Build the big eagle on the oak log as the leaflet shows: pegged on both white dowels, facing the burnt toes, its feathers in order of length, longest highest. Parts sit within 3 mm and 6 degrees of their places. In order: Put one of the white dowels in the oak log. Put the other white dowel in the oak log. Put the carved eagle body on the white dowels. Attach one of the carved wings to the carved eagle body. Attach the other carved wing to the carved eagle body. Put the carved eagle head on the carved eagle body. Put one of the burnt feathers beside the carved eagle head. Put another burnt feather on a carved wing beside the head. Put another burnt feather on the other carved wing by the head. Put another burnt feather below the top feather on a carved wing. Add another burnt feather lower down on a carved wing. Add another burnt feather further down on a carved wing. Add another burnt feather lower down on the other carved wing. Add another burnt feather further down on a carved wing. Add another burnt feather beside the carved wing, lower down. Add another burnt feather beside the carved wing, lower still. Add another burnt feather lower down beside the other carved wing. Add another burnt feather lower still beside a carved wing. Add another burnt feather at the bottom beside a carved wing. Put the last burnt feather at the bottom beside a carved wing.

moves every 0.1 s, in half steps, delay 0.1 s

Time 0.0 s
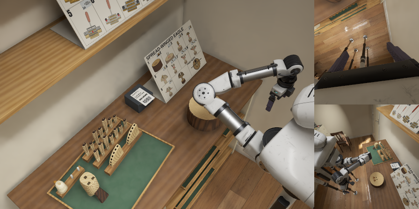C551 R631770469499600500575501567110e548743460

hold
R501500502
R503500507503496496500
R509498518505490491500e491498491
R514494529508484485500e486494485
R519490544514478478500e481494478
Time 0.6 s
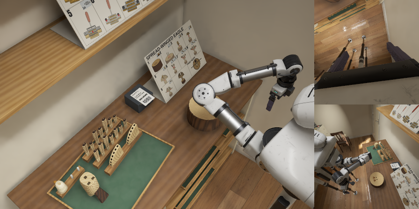C551 R632770471503600502571496570110e546742459

R521486559518474472500e473494471
R520478575521468466500e467494463
R514466591526464461500e467492458
R508454605530462457500e464494453
